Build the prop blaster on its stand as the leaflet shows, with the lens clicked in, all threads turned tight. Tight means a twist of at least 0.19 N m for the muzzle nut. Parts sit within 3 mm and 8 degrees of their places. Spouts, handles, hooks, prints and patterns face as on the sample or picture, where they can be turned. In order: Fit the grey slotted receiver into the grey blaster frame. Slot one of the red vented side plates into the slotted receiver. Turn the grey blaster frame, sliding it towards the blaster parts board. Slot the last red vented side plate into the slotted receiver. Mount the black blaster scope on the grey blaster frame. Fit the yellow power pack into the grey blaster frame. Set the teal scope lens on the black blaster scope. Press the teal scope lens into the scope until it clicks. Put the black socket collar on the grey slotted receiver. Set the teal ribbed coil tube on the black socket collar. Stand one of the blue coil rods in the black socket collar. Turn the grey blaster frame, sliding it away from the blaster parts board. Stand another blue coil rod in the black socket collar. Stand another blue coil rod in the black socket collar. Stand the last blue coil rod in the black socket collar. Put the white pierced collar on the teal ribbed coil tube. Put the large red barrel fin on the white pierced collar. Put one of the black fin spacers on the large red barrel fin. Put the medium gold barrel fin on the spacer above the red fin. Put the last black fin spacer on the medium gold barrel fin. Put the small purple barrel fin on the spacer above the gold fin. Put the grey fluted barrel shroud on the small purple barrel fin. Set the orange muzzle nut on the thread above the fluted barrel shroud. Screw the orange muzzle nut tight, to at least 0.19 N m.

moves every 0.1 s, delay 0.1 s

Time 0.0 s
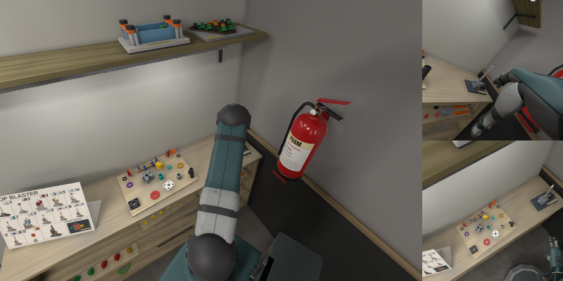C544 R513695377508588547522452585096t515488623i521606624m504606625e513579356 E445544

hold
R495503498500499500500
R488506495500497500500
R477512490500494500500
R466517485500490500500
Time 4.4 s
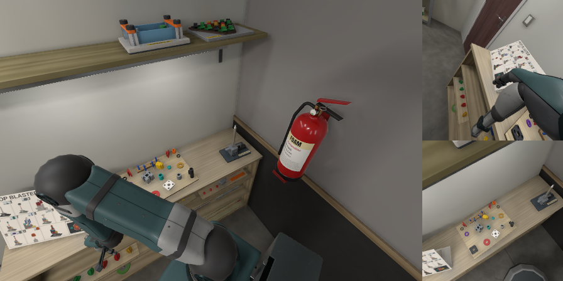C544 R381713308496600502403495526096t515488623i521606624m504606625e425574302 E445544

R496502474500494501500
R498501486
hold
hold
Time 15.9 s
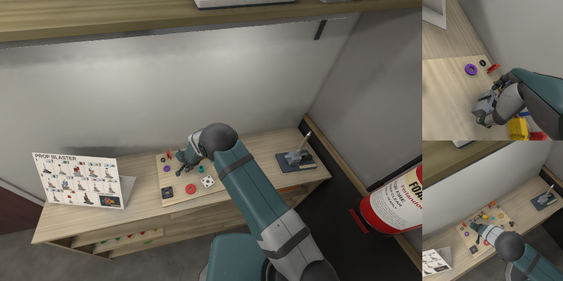C551 R459716381505600503440500580045t515506624i515588625m506543574e501587320 E511551

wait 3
Rt500505500i500493500
hold
Rt500505500i500493500
Rt500504500i500495500
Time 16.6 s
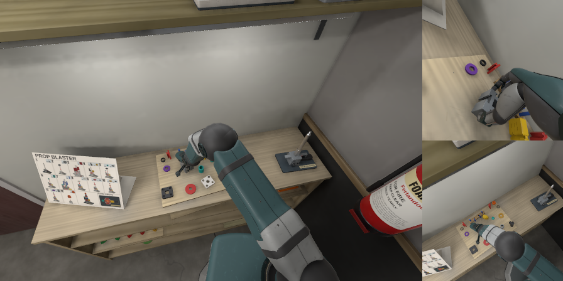C551 R459716381505600504440500580038t515509624i515582625m506543574e500588320 E511551

Rt500504500i500495500
Rt500499500i500499500
Rt500503500i500497500
Rt500508500i500492500m500500497
Rt501512499i501489499
R500500499502496498500m500500497
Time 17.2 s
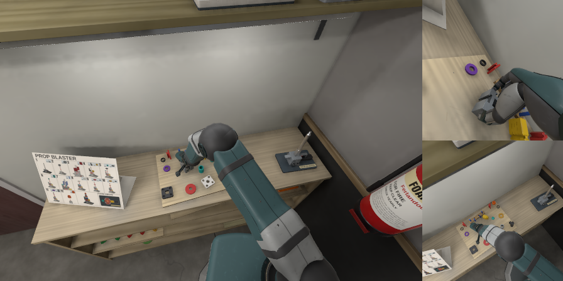C551 R458716381505600504440500580034t515512624i515578625m506544572e500588320 E511551

R500501498504491495500t500513499i501488499m500500497
R500501496506487493500t500513499m500500497
R500501495508484492500i501487498m500500497
R501501496510482491500m500500497
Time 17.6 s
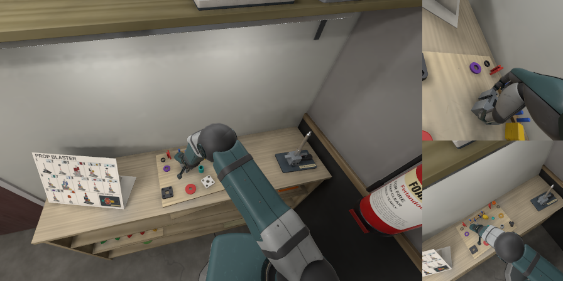C551 R459716380511599512429500571033t515513624i515578626m506544569e500587320 E511551

R501501496511482491500
R501501495512483492500m500500497
R502502495512484492500
R502502496511487494500
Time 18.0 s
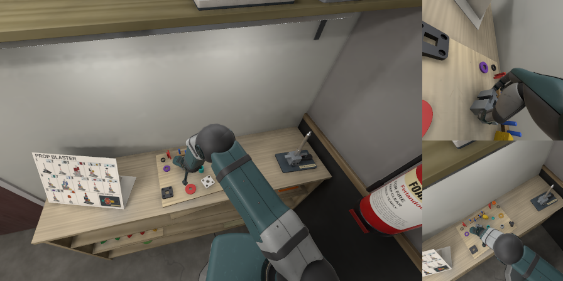C551 R459716379518593532414500550033t515513624i515578625m506544565e499587319 E511551

R501502498508491496500m500501498
R501501499504495498500
R501501500
R501501501500500500500
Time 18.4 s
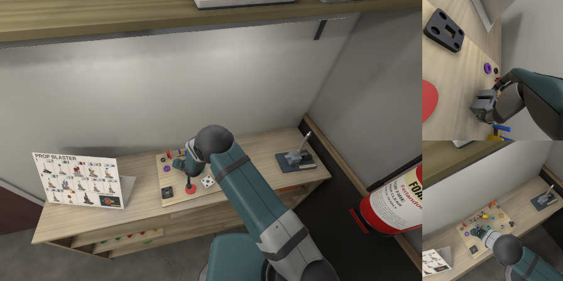C551 R460716379519588543408500540034t515513624i515578625m506545563e498587318 E511551

hold
hold
Rt500506500i500494500
R501500500t501500500i500499500
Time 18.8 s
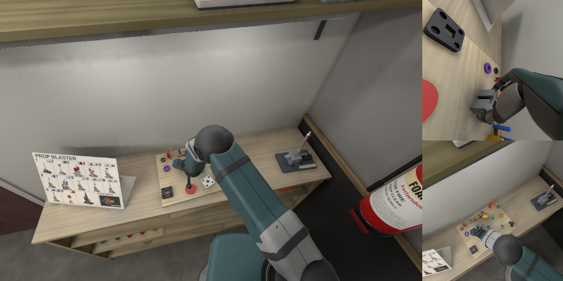C551 R460716379519588543408500540034t515513624i515578625m506545563e498587318 E511551

Rt500498500i500502500
Rt500496500i500504500
Rt500495500i501507500m500499503
Rt500497500i500506500m500500506
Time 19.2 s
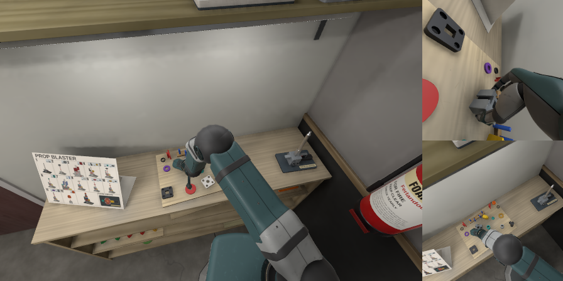C551 R460716379519588543408500540039t515509625i515581625m506545563e498587318 E511551

Rt500499500i500503500m500500506
Rt500501500m500500506
Rt500505500i500495500m500499506
R499499501498502501500
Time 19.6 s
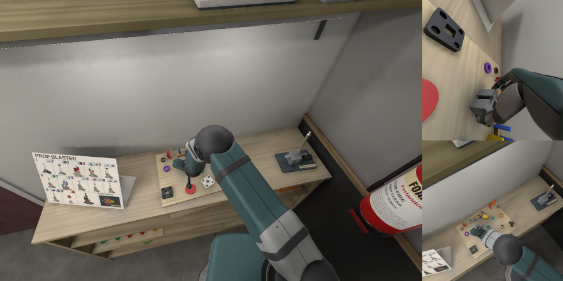C551 R460716379519588543408500540042t515508625i515585625m506544571e498587318 E511551

R499499501497503502500t500504500i500495500
R500499501498503501500t500503500i500495500
Rt500503500i500495500
R500499500500500500500i500497500
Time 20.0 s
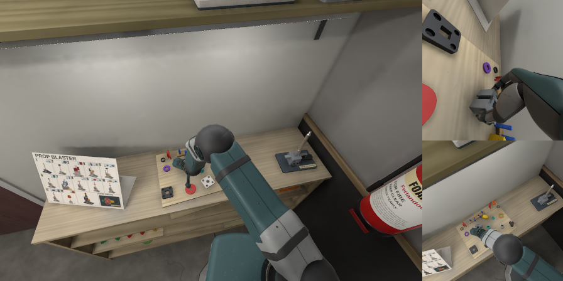C551 R460716379519590539410500543035t515512625i515579626m506543574e498587318 E511551

Rt500512499i501489499m500500498
Rt501521497i502480496m500500497
R500500500t501524496i502477495m500500497
R500499500t502525495i503475494m500500497
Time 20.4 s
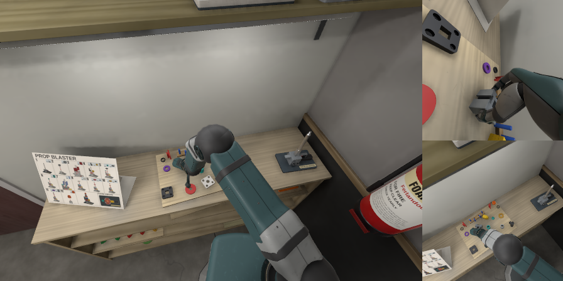C551 R460716379519590540410500543032t515513625i515578625m506543572e498587318 E511551

R501492500t501526495m500500497
R504485500500501500500t501525495m500500497
R513479502500502500500m500500497
R524476504500504500500
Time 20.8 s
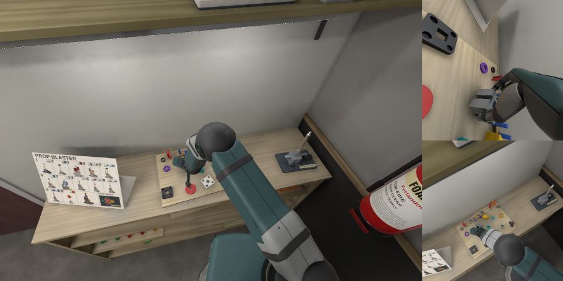C551 R461712379519590539410500544032t515514624i516578625m506543568e499584318 E511551

R536470505500506500500m500500497
R545465506500508500500
R551463507499509500500
R554465508499510500500m500501498
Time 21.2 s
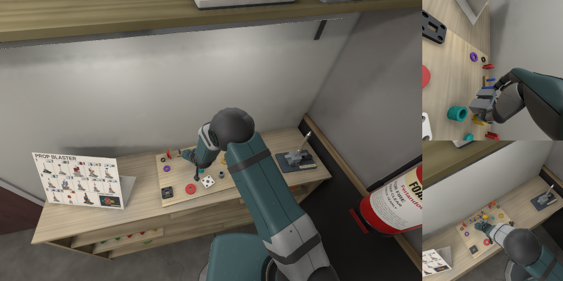C551 R476699381523590538415500552032t515514624i516578625m506543565e507572316 E511551

R557467508500511500500
R560470508500511500500
R561472507500512499500
R562474507499512499500
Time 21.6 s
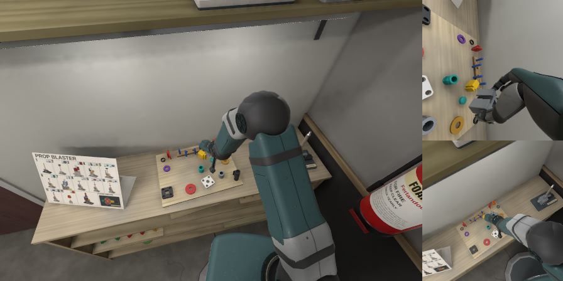C551 R500685384528590533424500565032t515514624i516578625m506544563e521559313 E511551

R563476507500513500500
R563477507500513500500
R564476507500513499500
R564476507500513499500
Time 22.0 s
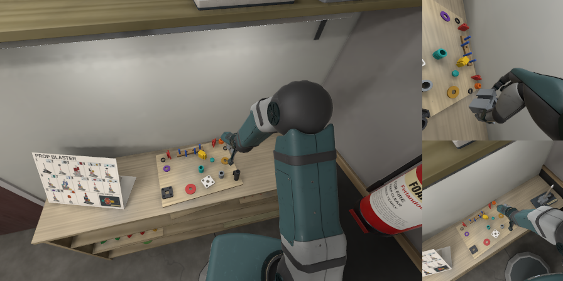C551 R525675386534590527438500578032t515514624i516578625m506544563e534550308 E511551

R564477506500513500500
R564477506500513500500
R564476507500513499500
R564476507500512499500
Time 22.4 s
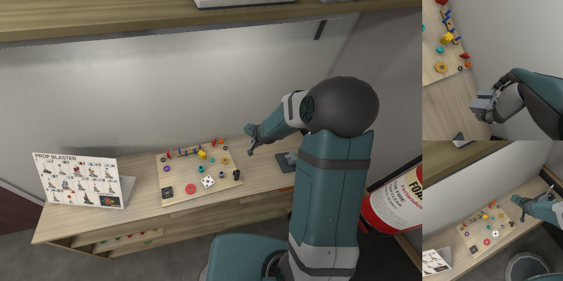C551 R551665388538590520453500589032t515514624i516578625m506544563e545545303 E511551

R564476506500512499500
R564476506500512500500
R564476506500512500500
R563477506500512500500
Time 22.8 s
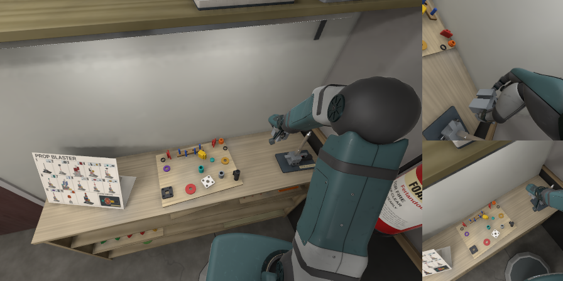C551 R577655391541590513470500595032t515514624i516578625m506544563e553542298 E511551

R560479505500511500500
R555482504500509499500
R544488503500507499500
R533494503500505500500
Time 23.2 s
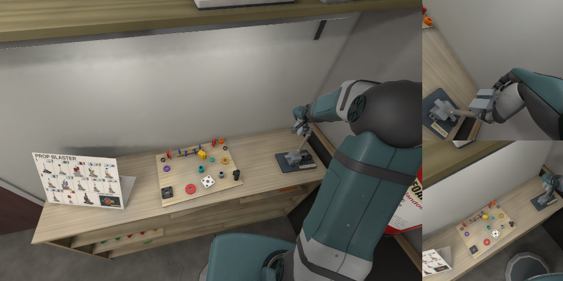C551 R601647392543590506484501599032t515514624i516578625m506544563e561543297 E511551

R521502502500503500500t502525495m500501499
R511508500
R505506499
R502502499500500500500
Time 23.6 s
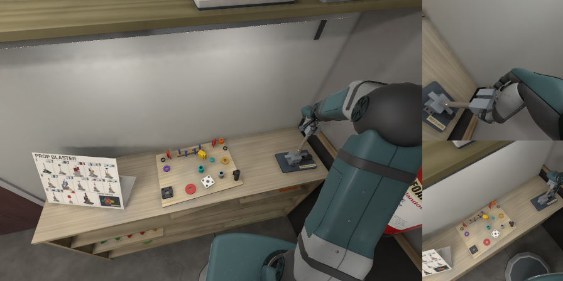C551 R608648393543590504489501599033t516514624i516578625m506545562e564545298 E511551

hold
hold
hold
R502501499501497497500
R503502497502495494500
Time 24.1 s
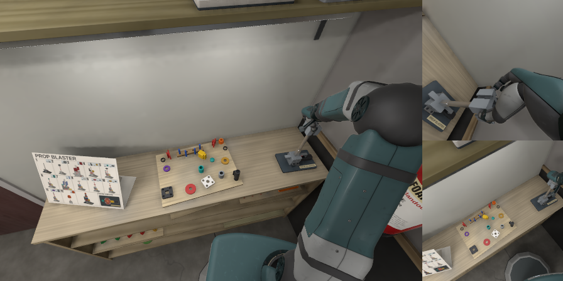C551 R608649393543590504489501599033t516514624i516578625m506545562e565545299 E511551

R503506498501496495500
R501511499
R500517500
R500522500
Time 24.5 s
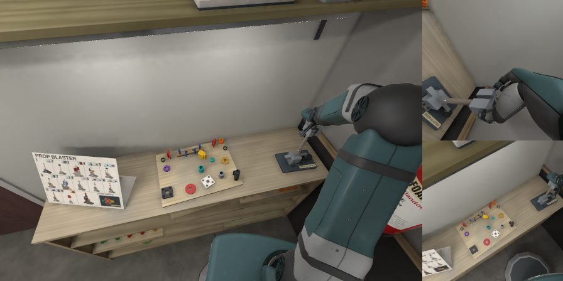C551 R610651392548587507484501599033t516514624i516578625m506545562e565546299 E511551

R500528500500499499500
R500536499
R500541499
R500542499
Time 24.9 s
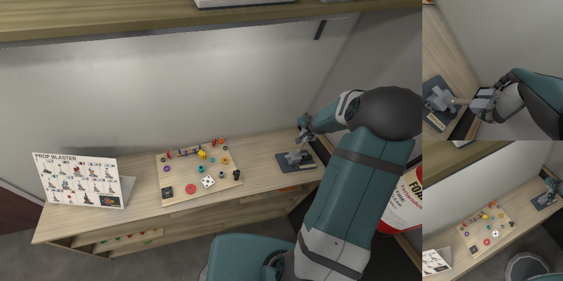C551 R610663393549587508483501599033t515514624i516578625m506545562e568551305 E511551

R500540499
R500536499
R500528499
R499520499
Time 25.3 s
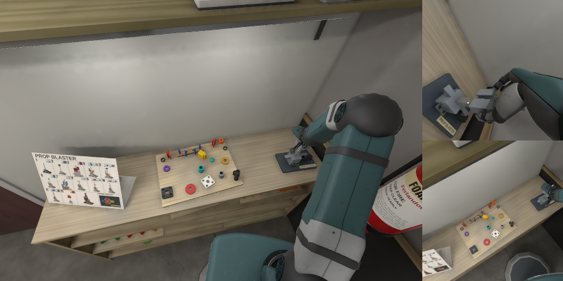C551 R610680392549587508483501599033t515514624i516578625m506545562e571561313 E511551

R499517499
R500520499
R500526499
R500530499
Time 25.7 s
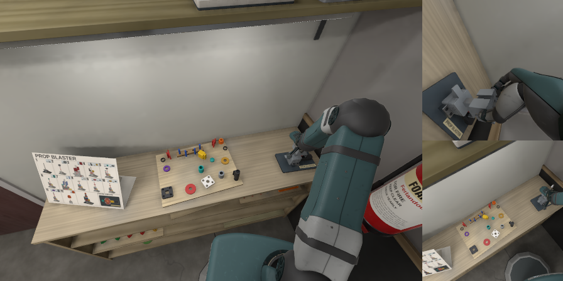C551 R609688393549587508483501599033t515514624i515578625m506545562e573567317 E511551

R500524499
R500516499
Rt503524495
R500502499
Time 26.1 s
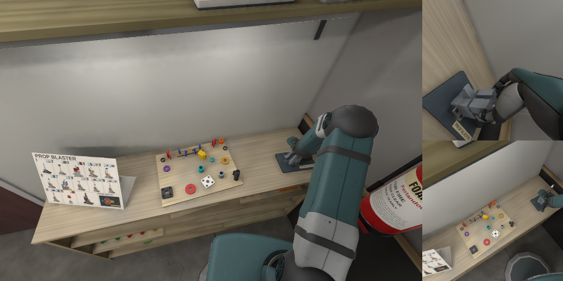C551 R610698392549587508483501599033t515514624i515578625m506545562e574574320 E511551

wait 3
Rt502512498i501487498
Rt500501500i500499500
Rt500498500i500502500
R500500499t500496500i500504500
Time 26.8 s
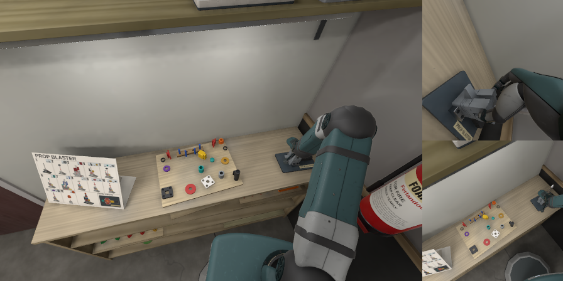C551 R610699393549587508483501599035t516513624i515580625m506545562e574574321 E511551

R500500499t500494500i500506500m500499503
Ri500506500m500499506
Rt500498500i500503500
Rm500500506
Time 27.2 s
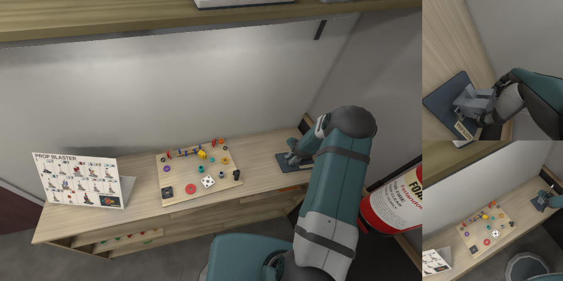C551 R609699392549587507483501599043t515507624i515586625m506544567e575574321 E511551

R499497500i500499500m500500506
R497492500m500499505
R494489501500499500500
R490487502500498500500
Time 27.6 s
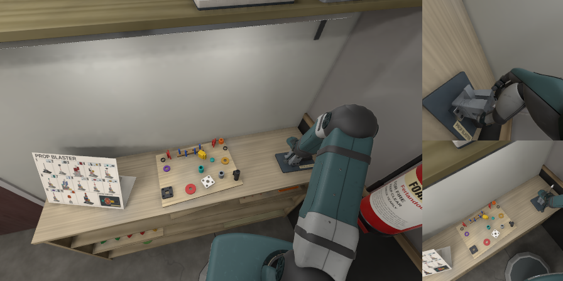C551 R609697392549587508483501598042t516507624i515586625m506544573e574573320 E511551

R488488503500498500500
R488493503500498500500
R491496502
R496499501500499500500
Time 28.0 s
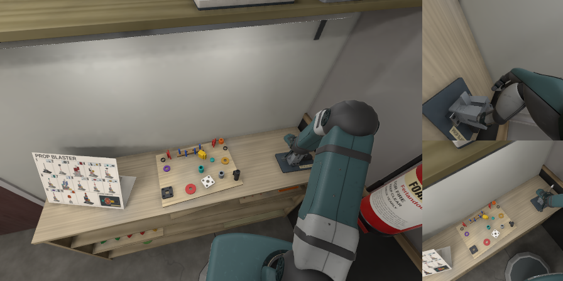C551 R604693394548587509480501598042t516507624i515585625m506543574e571569319 E511551

hold
hold
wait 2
R492501502500499500500t500512500i500488500
R483502504500496500500
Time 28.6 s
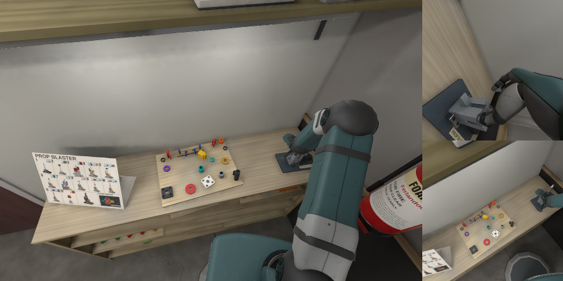C551 R603693394548587509479501598042t516507624i515585625m506543574e571569319 E511551

R470504508500493499500t500511500i500488500
R459506511501491499500t500509500
R449508513501489498500t500503500i500497500
R442508515501487498500t500508498i501488497m500500499
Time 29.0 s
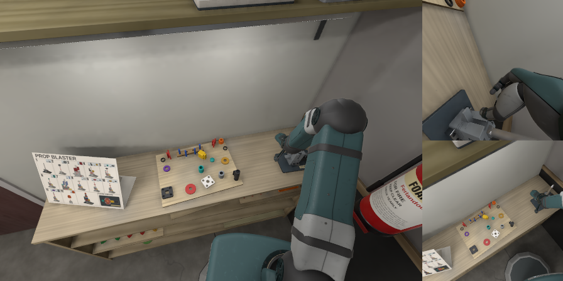C551 R592695397548586514471501596022t515521624i515572626m506543574e565570322 E511551

R439508516501486498500t500503500i500497500m500500501
R437509517502486498500t500511497i501489497m500500499
R437509516502487498500t499499501i499504501m500500501
R438508516502487498500
